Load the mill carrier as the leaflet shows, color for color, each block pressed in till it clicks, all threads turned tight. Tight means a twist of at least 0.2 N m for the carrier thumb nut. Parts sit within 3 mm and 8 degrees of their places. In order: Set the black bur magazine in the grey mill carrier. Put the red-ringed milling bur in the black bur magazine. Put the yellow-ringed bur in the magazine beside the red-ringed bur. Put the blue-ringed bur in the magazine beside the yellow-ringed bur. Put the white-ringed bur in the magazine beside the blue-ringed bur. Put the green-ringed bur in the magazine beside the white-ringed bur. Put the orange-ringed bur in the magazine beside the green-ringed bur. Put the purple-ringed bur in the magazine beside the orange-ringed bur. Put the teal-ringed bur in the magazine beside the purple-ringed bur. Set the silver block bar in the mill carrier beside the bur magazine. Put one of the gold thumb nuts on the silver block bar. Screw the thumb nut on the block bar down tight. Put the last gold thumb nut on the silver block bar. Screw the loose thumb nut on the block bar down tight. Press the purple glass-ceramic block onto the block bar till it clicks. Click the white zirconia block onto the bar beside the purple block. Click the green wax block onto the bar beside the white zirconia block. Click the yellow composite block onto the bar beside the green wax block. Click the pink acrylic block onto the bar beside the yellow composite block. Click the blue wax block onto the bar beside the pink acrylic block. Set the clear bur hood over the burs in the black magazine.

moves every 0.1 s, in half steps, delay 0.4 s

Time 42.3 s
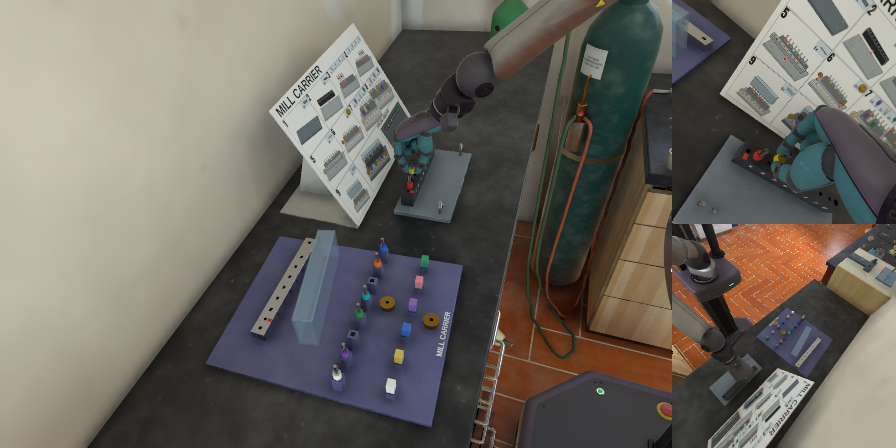C543 R520651443498600500408498539001t515536624i516558625m507545563r490543556l478542551e611540419

R501514497e480500496
R501514497e479500495
R502510499e485500496
Re490500498
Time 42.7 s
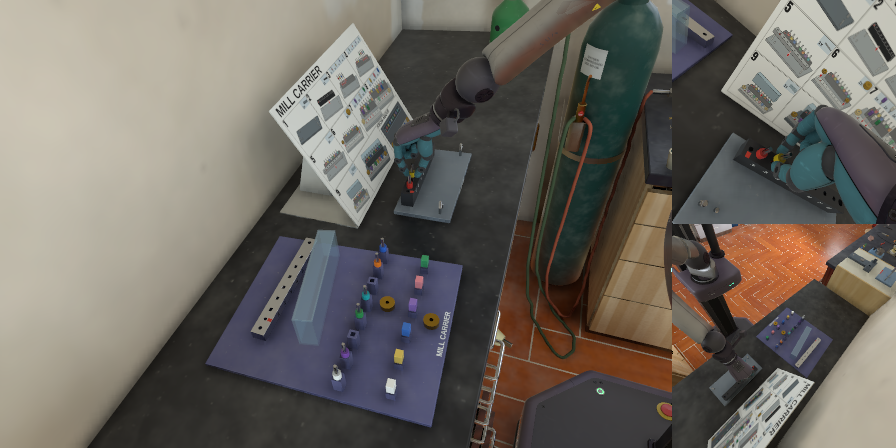C543 R520653443498600500408498539001t515536624i516558625m507545563r490543556l478542551e609540419

hold
hold
hold
Rt502510497i502490497
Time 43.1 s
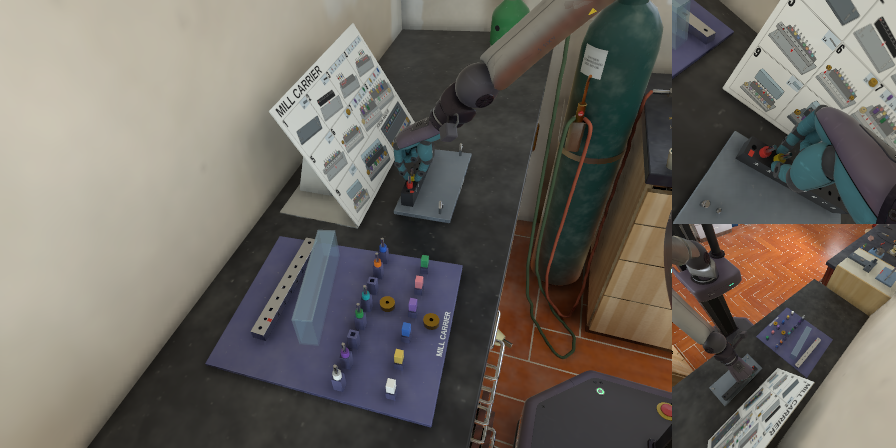C543 R520655443498600500408498539001t515536624i516558625m507545563r490543556l478542551e606540418

Rt501504499i501496499
Rt500499500i500501500
Rt499497500i499503500
Rt500495500i499504500
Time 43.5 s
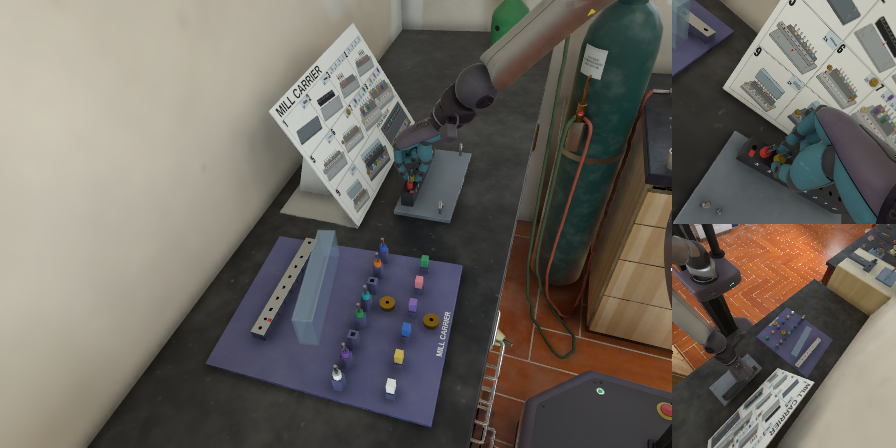C543 R520655443498600500408498539001t515536624i516558625m507545563r490543556l478542551e606540418

Rt500493500i499506500m500500502r500499502l500500502
Rm500499507r500498506l501498505
Rt500497500i500502500m500499505r500499504l501497504
R501496497m499499507l501498504
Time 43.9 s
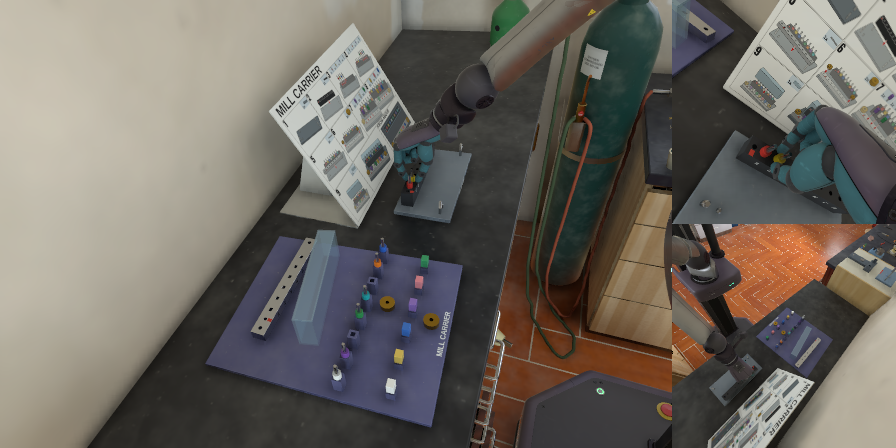C543 R520655443498600500408498539006t515533624i515562626m507545563r490543556l478542551e606540418

R500480496r500500502l500500503
R497458490m500500505
R487440466502498499500m500500502r500500502l500500502
R473430433m500500502r500500502
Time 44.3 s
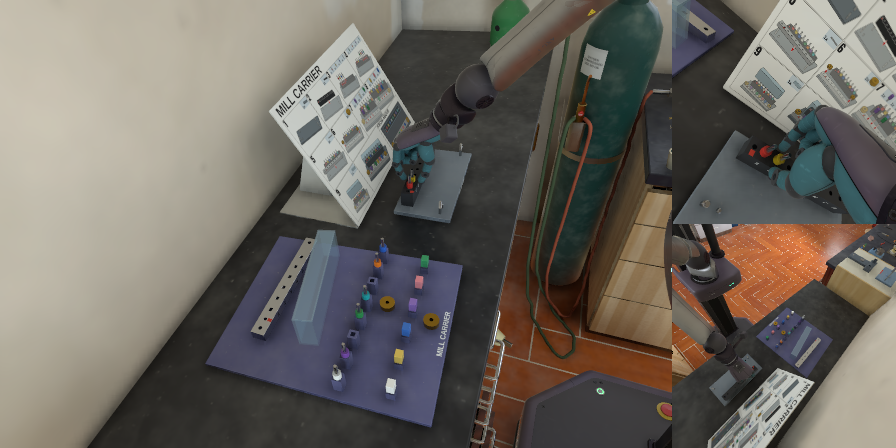C543 R520655443498600500408498539012t515528624i515566626m507544569r490541561l479539556e606540418

R460436402501496497500r500500502
R451444384r500500502l501500501
R449454376499496498500e438442417
R447460372r500499501e437446413
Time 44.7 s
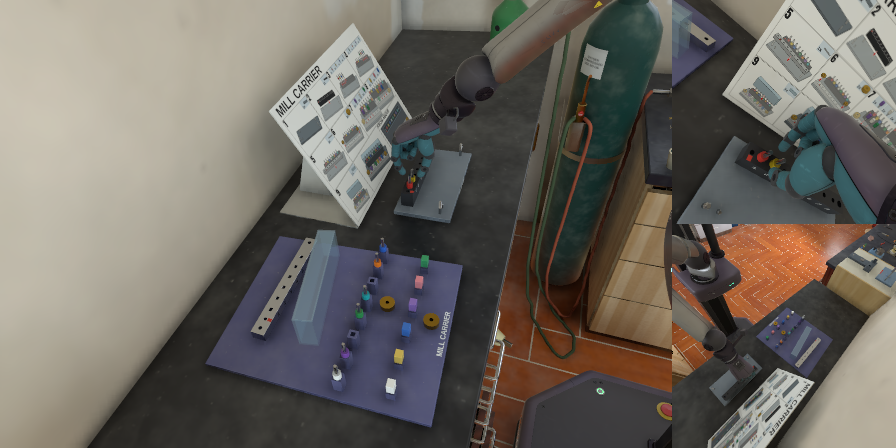C543 R519648439498600500408498538012t515527624i515566626m506543574r490541563l478539559e609537417

R447470368500496500500r500499501e436456416
R447484368e436470425
R450512377502496499500e426488436
R456540390
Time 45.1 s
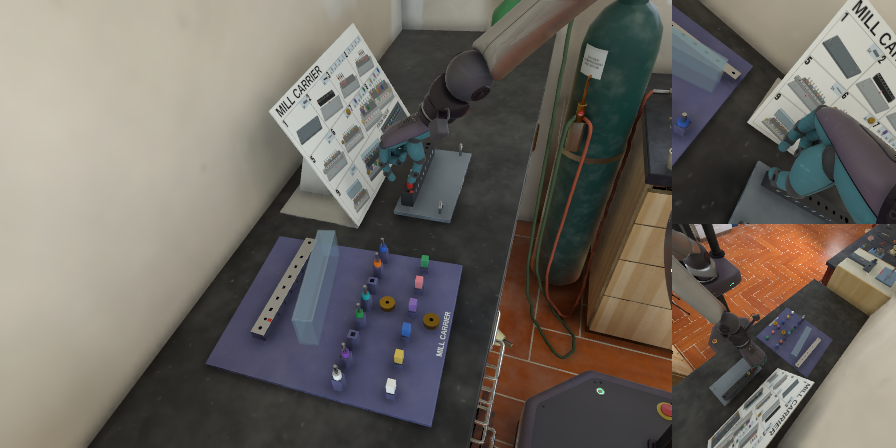C543 R511640421499600500407499537012t515527624i515566626m506543574r490541565l479539560e601527405

R468560422
R481564453500498500500
R494550479
hold
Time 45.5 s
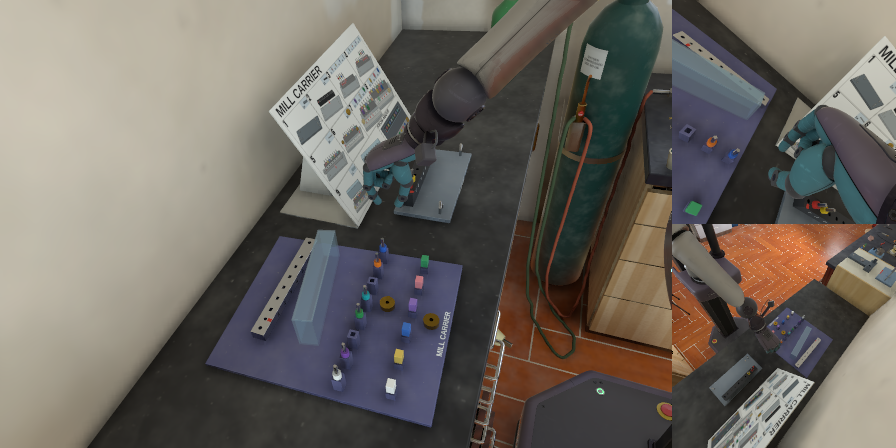C543 R503640402500600501406500535012t515527624i515566626m506543574r490540566l479539560e590524394

hold
R502502499
hold
hold
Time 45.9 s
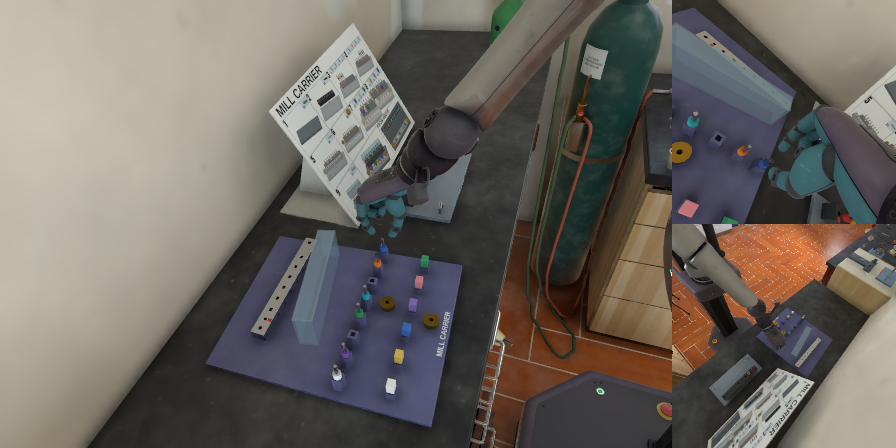C543 R500649396500600501406500534012t515527624i515566626m506543574r490540566l479539560e583529396

hold
R503510501
R503522501498500501500
R503534501
R503538501
R502534499
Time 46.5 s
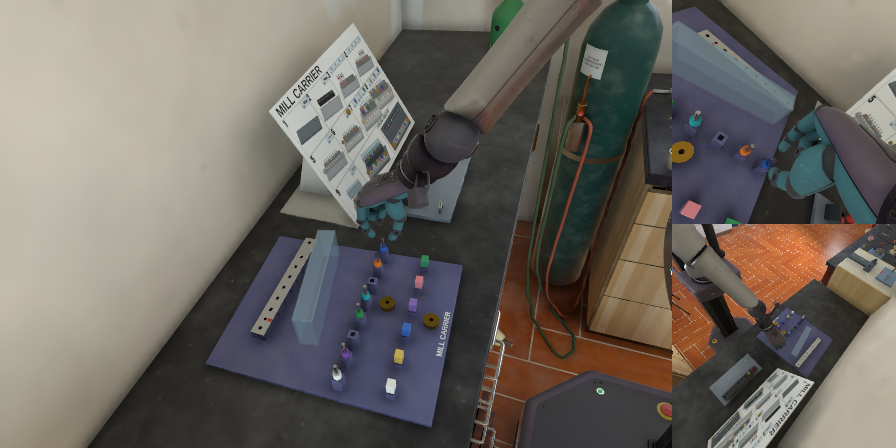C543 R500649396500600501406500534012t515527624i515566626m506543574r490540566l479539560e583530397

R502528499
R503518501
hold
R502504499
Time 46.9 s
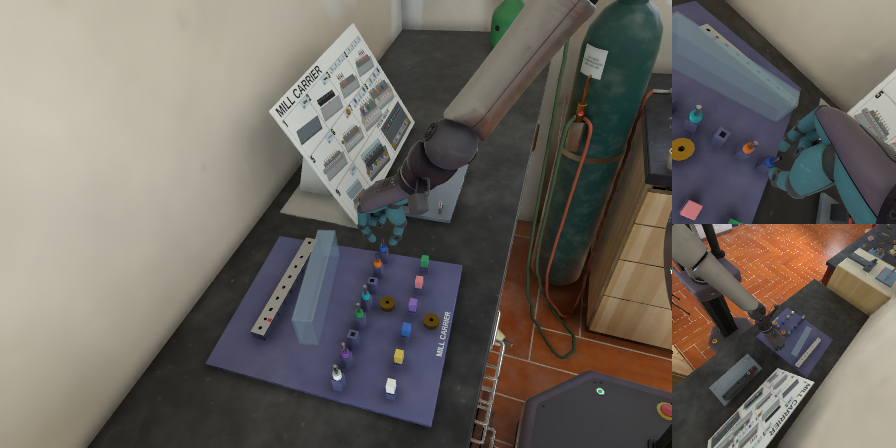C543 R500654396500600500406500534012t515527624i515566626m506543574r490540566l479539560e582535402

hold
hold
hold
hold
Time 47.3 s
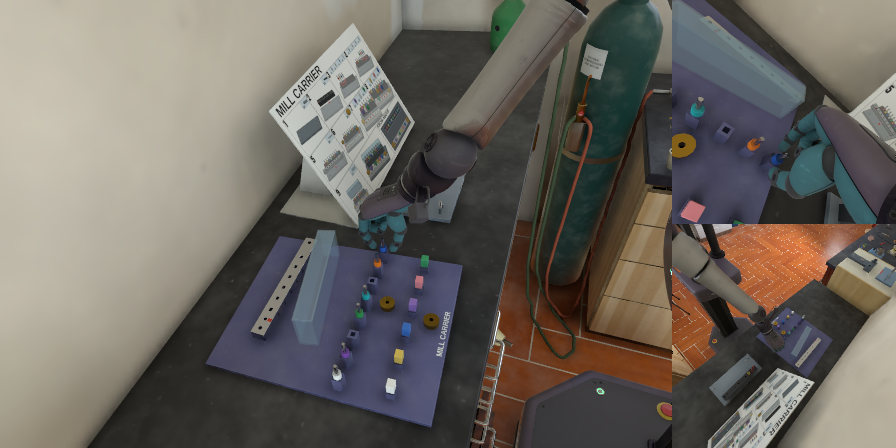C543 R500657396500600500406500534012t515527624i515566626m506543574r490540566l479539560e581537404

hold
hold
R502498499
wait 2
Rt500505500i500494500
hold
Rt500505500i500493500
Rt500505500i501493500
Rt500504500i501493500
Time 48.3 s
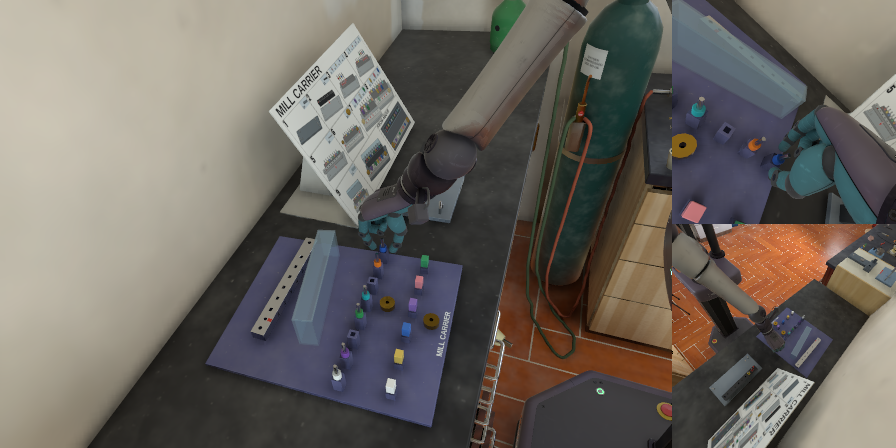C543 R500658396500600500406500534011t515528624i515565626m506543574r490540566l479539560e581537404

Rt500502500i501496499
Rt501507498i502492497m500500499r500500499l500500499
Rt501512496i502488495m500500497r500500497l500500497
R502488499t502514495i502487495
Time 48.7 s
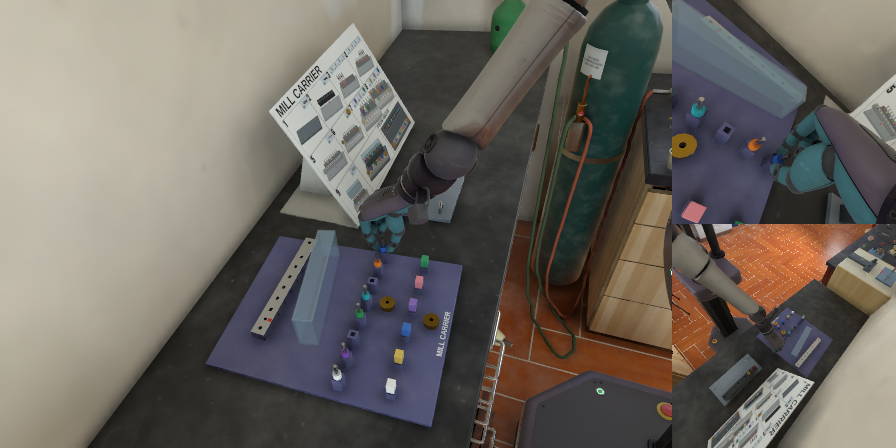C543 R500657396500600500406500534003t515533625i516558627m506543574r490540566l479539560e581537404

R502466499t502514495i502485495m500500497r500500497l501500497e508472476
R503442501m500500497r500500497e515450454
R508424507m500500497l501501498e524434437
R523420529t501513496m500500497r500500497l500500498e537430435
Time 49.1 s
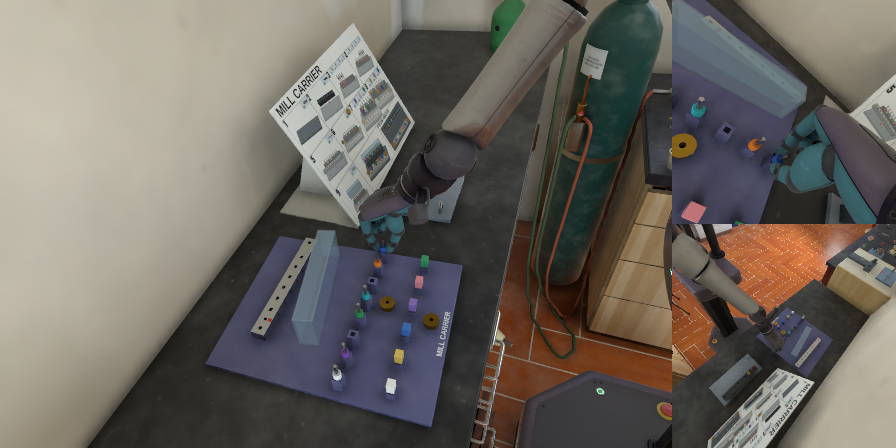C543 R500657396500600500406500534001t515534624i516557626m506543572r490540563l479539557e581537403

R546426560500502500500e553434445
R568440591m500500497r500501497l500500498e568450471
R584456615500504500500e589472516
R589468625499504503500m500500497r500501498l500501498
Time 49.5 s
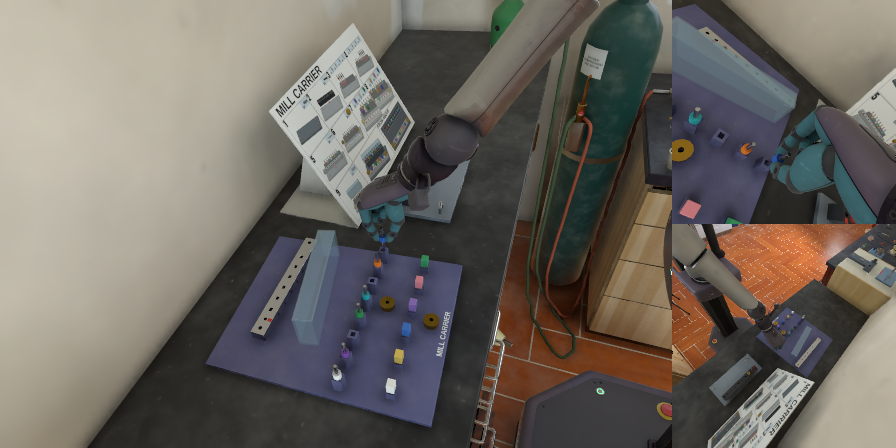C543 R501648397500600500406500534001t516535624i516557626m506544568r490540560l479540555e584528396

R589476630
R581478636499504503500
R569478642m500501498r499501499l500501499
R546490642e616584603
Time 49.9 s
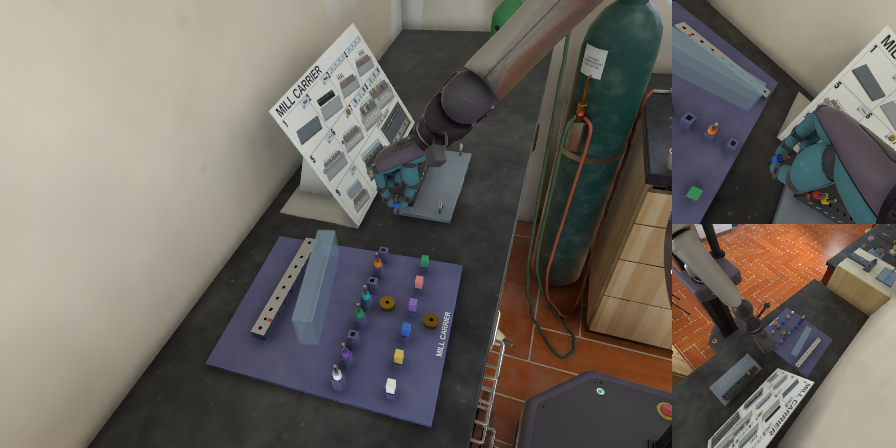C543 R512640412500600500407500536001t516534624i516557626m506544565r490541557l479540552e597522395

R519514636501502502500e571594592
R501540609r500502500e523584573
R495560570
R496558536500502500500
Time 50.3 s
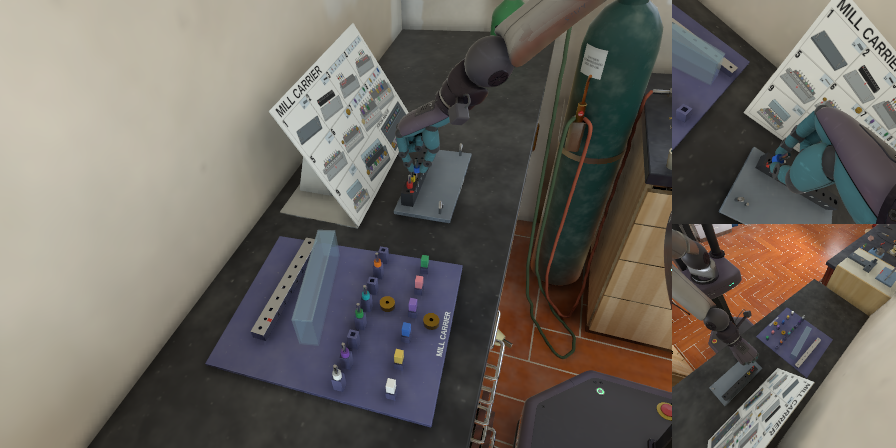C543 R522637434499600499407499537001t516534624i516557626m506545563r490542556l478541551e618531413

R499540512
hold
hold
hold
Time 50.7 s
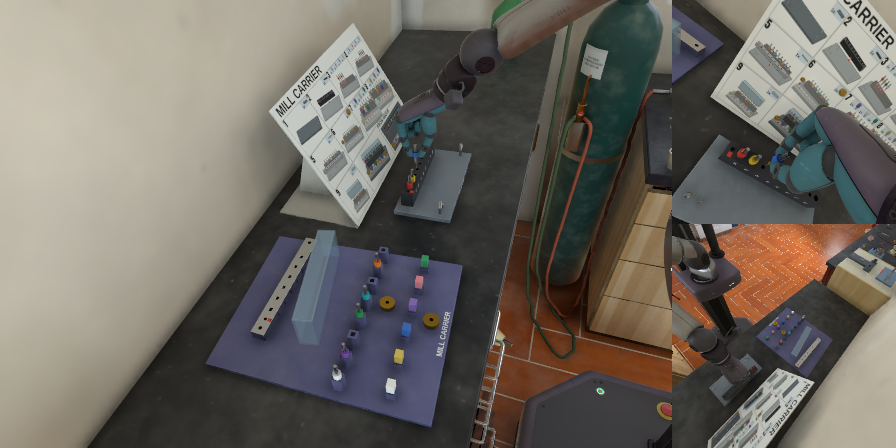C543 R522645448498600499407499538001t516534624i516557626m506545562r490543556l478542551e620543423

hold
hold
hold
hold
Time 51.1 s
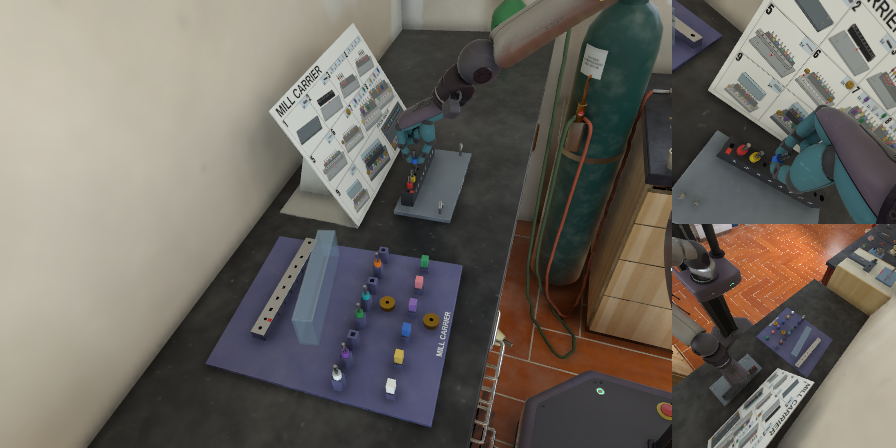C543 R522647448498600499408499539001t516534624i516557626m506545562r490543556l478542551e619544423

R499498498
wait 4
R502500499501500502500
R504502498
R504506500503500501500
hold
R502506499
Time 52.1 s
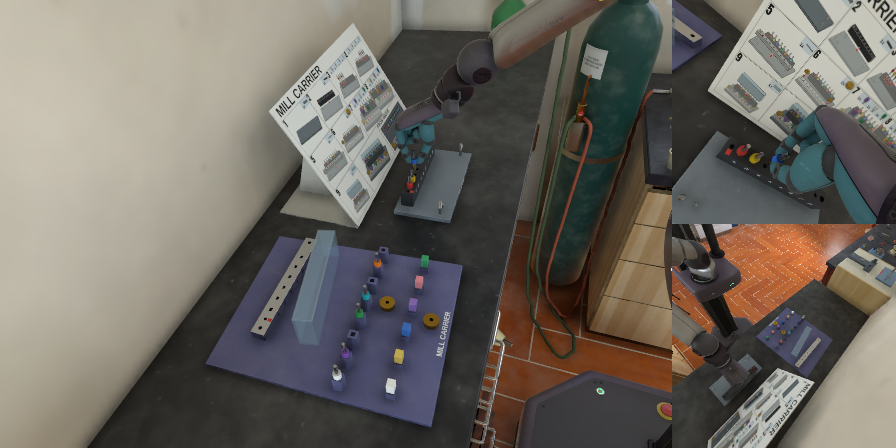C543 R522647448498600499408499539001t516534624i516557626m506545562r490543556l478542551e619544423

hold
R501504497
R501504497
R502506499
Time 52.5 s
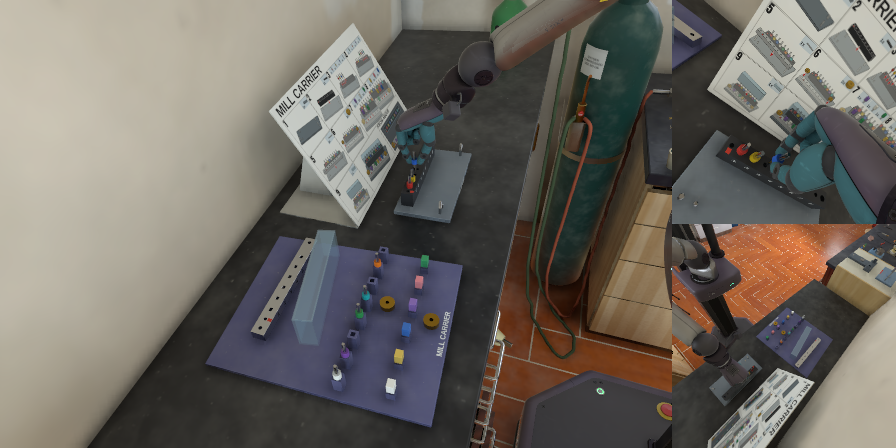C543 R522648448498600500408498539001t516534624i516557626m506545562r490543556l478542551e618543423

R502508499
R502510499
R502512499
R501514497
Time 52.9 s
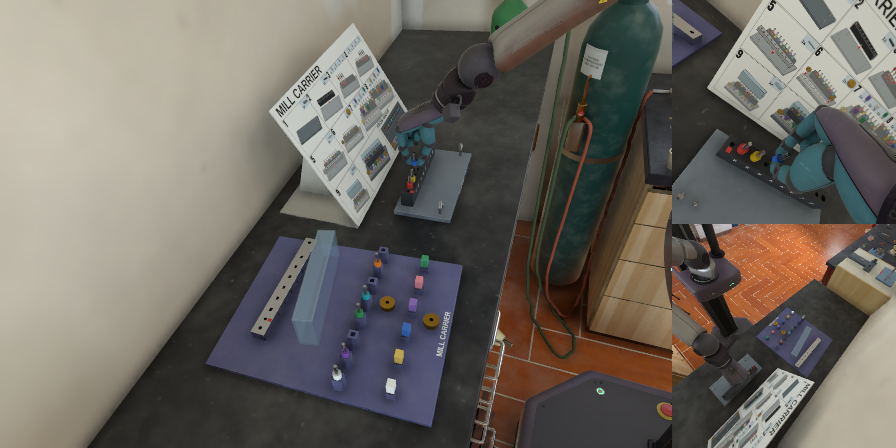C543 R522649448498600500408498538001t516534624i516557626m506545562r490543556l478542551e617543423

R501514497
R501514497
R501514497
R501514497
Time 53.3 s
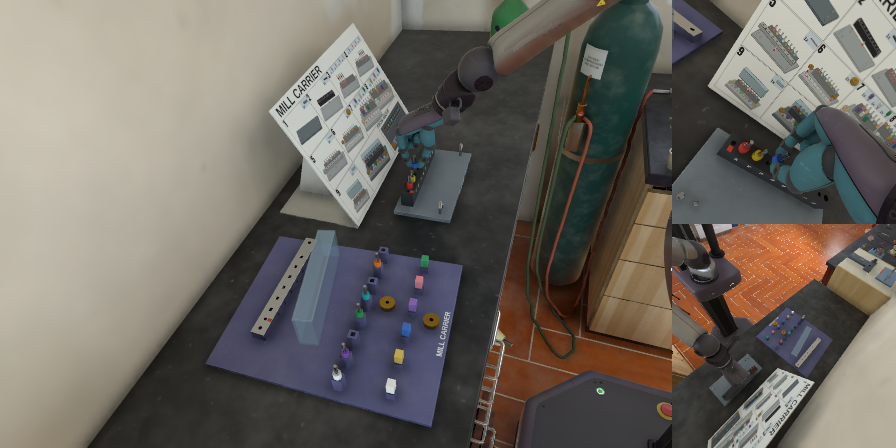C543 R522651448498600500408498539001t516534624i516557626m506545562r490543556l478542551e616544423

R502514499
R502512499
hold
hold
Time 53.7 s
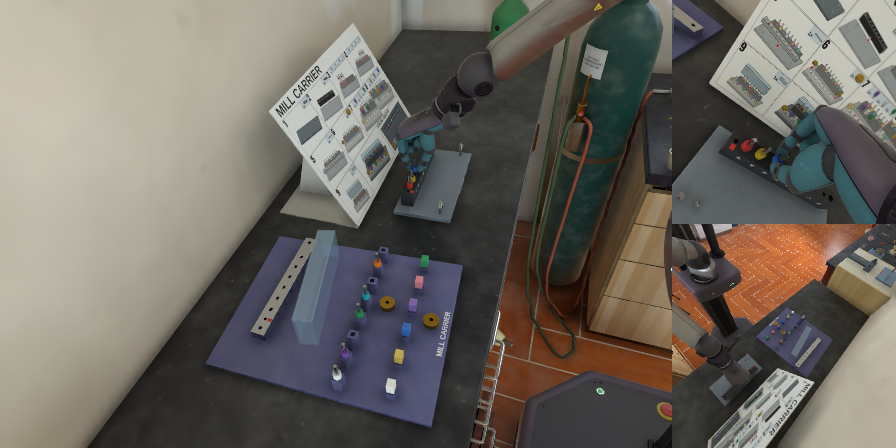C543 R522653448498600500408498539001t516534624i516557626m506545562r490543556l478542551e614544423

hold
hold
R502500499t500510497i501488496
Rt500503499i500496499
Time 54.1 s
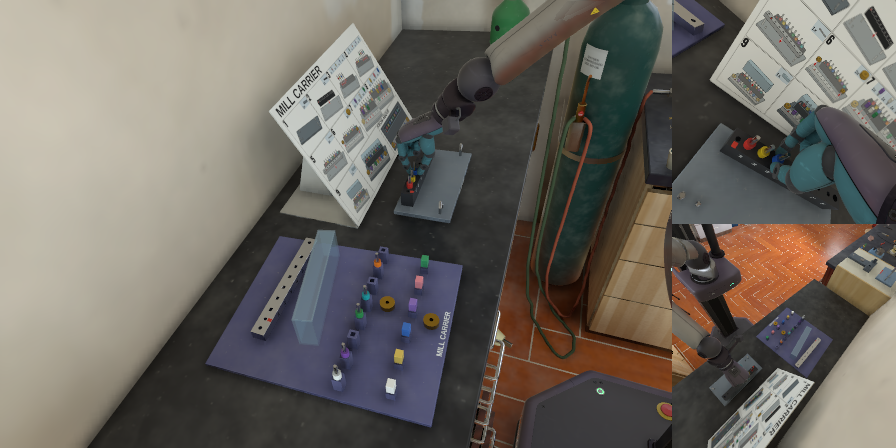C543 R522655448498600500408498539001t516534624i516557626m506545562r490543556l478542551e613544423

Rt500499500i500501500
Rt500497500i500503500
Rt500495500i500505500
Rt500492500i500510499m500499505r500498503l500499504
Rt500496500i499508499m500499504r500499503l500499503
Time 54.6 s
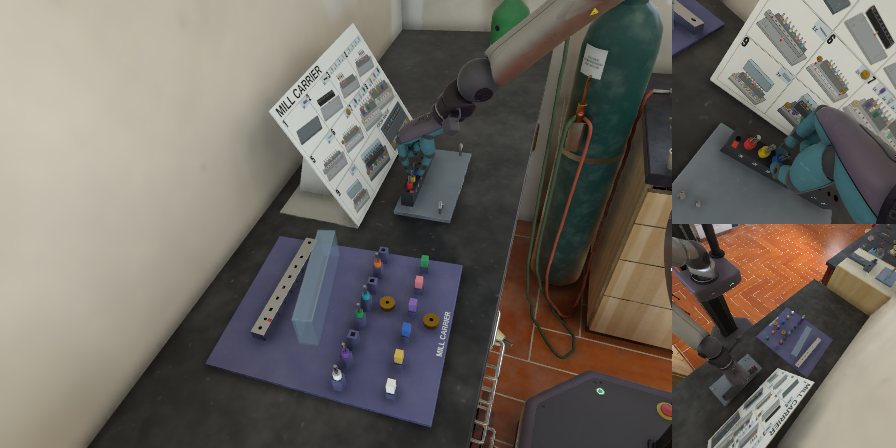C543 R522655448498600500408498539003t516533624i516557626m506545562r490543556l478542551e613544423

Rt499500500i499504499m500499507r500498506l501498506
R501494497i499500500m500500504r500499504l501500503
R501474493t500501500r500500503l500500503
R499450485m500500502r500500502l500500502
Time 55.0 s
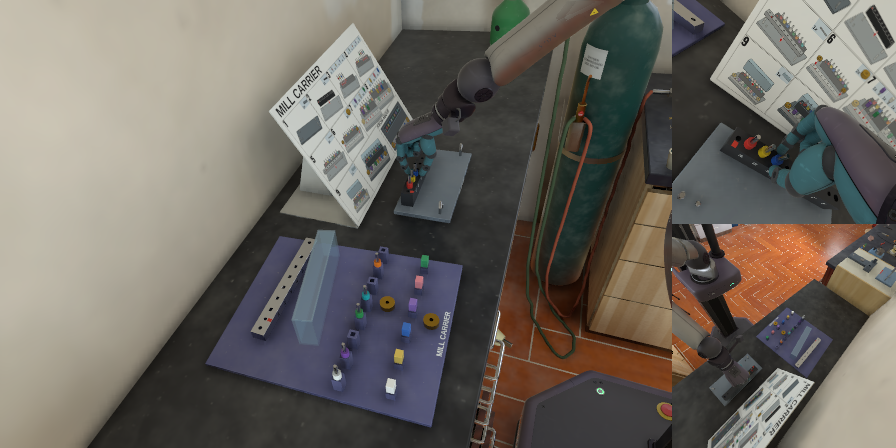C543 R522655448498600500408498539013t516527624i516565626m506544565r490542558l478541553e613544423

R491432451i500499500m500500502r500500502
R482428415m500500502r500500502e476424434
R474446377500498500500m500500502r500500502l501500501e431402398
R471464360m500500502r500499501
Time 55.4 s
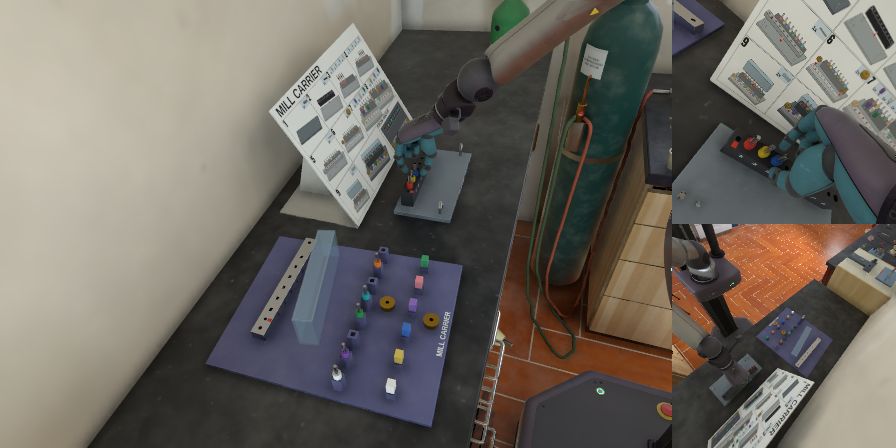C543 R522654448498600500408498539012t515528624i515567626m507543570r490541563l478540557e614543423

R475480369m500500502r500499501e396414368
R481488391499498498500l500499500e432446409
R487494411e474478462
R487498419e498498496
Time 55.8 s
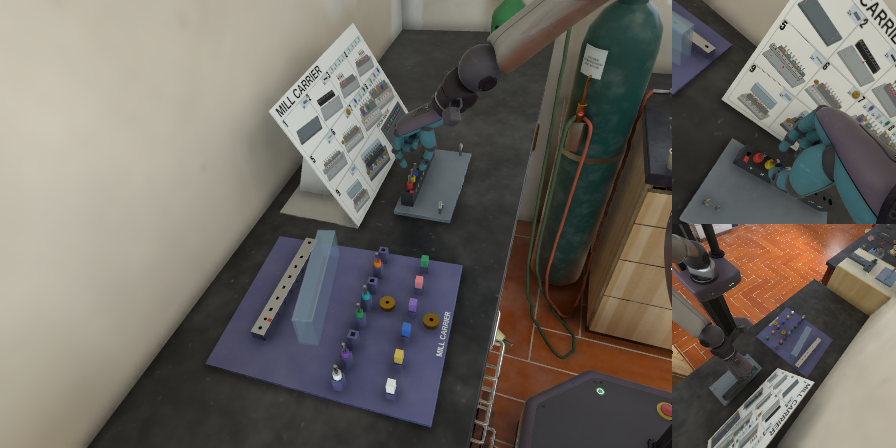C543 R519644436498600500408498538012t515528624i515566626m507543572r490541566l479540559e607530410

R479498405e497506508
R471498383
R462496360
R456498350500498500500
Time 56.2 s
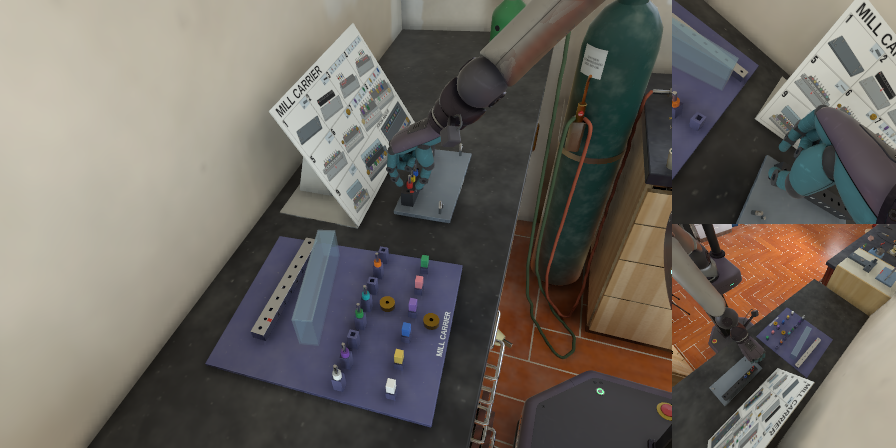C543 R516642419499600500407499537012t515528624i515566626m507543574r490540566l479539559e599524399

R449496349e440512479
R445498349e430516477
R441496351500498500500e424522473
R437496352
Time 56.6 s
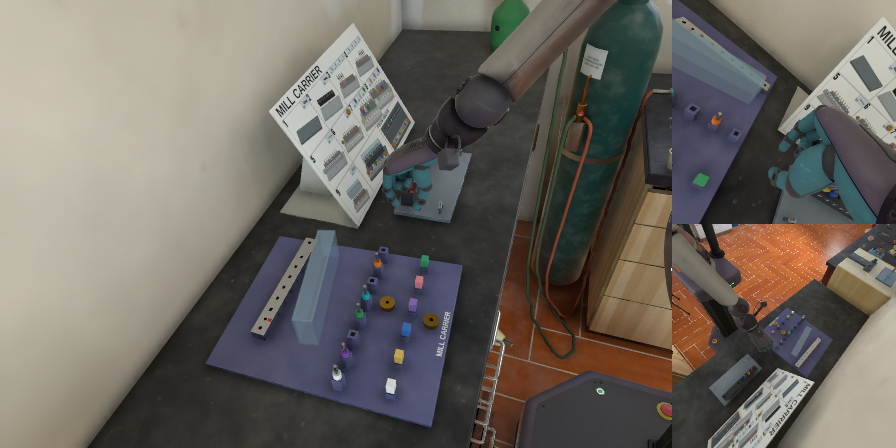C543 R511642401499600500407499537012t515528624i515566626m507543574r490540566l479539559e596525398

R432498355500498500500
R429498357500498500500
R425498359
R424498361500498500500
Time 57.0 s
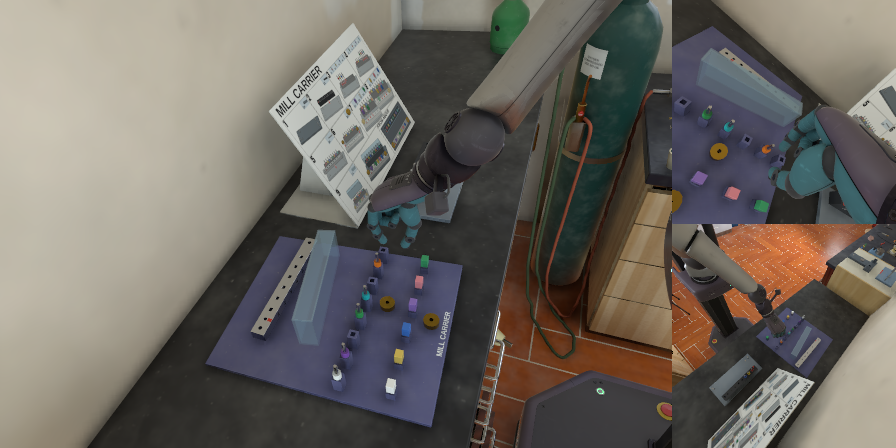C543 R502642378499600500407499536012t515528624i515566626m507543574r490540566l479539559e585527394

R424504361500498500500
R426514365500498500500e406560442
R441530391500498500500
R460546424500498500500
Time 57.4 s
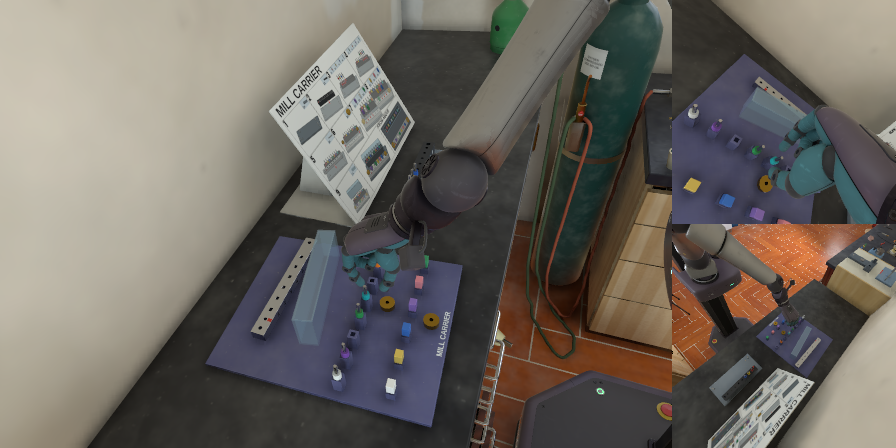C543 R491642357499600500407499536012t515528624i515566626m507543574r490540566l479539559e570532387

R479542459
R491528482
hold
hold
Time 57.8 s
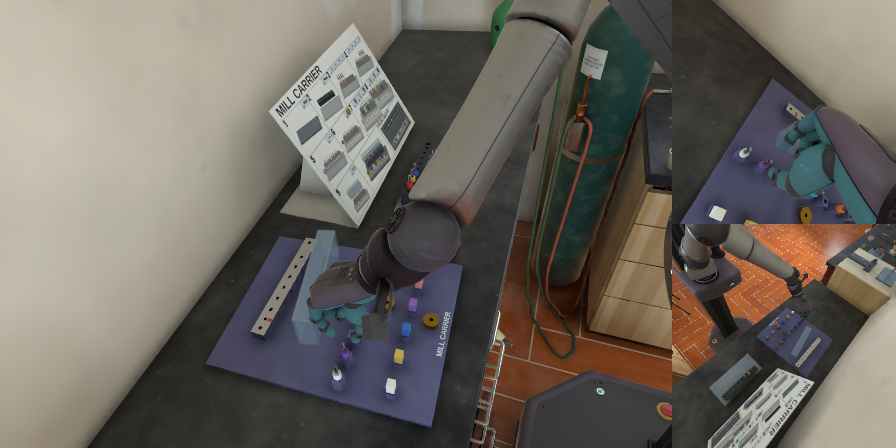C543 R479645337500600500406500534012t515528624i515566626m507543574r490540566l479539559e557541379

hold
hold
hold
hold
